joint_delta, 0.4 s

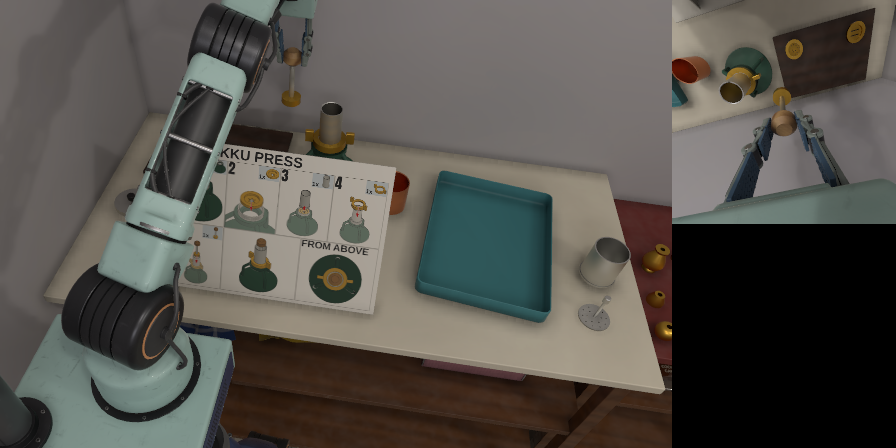R joints 16 51 23 44 -17 75 -1, 735 -79 300, 22 2 -98, -1 100 1, 39. Torso joints 378. Base. Camera -319 -268 964, 67 4 -75, 13 -99 6

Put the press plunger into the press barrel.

R561468503458520574430489
